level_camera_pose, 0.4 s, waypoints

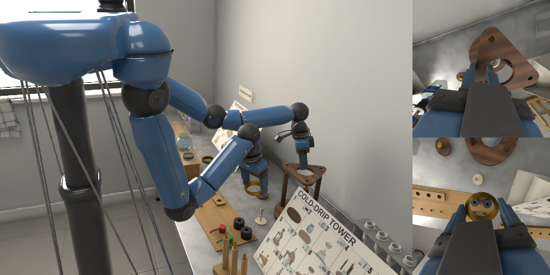R 185 616 988, 19 97 15, 65 0 -76, 75. L 397 596 1116, 20 98 -3, -17 0 -99, 27. Base. Camera 824, 0 40 92, 100 -1 0
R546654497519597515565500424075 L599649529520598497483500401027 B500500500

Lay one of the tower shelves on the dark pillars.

R546654497519597515565500424065 L599654529520598497483500401000
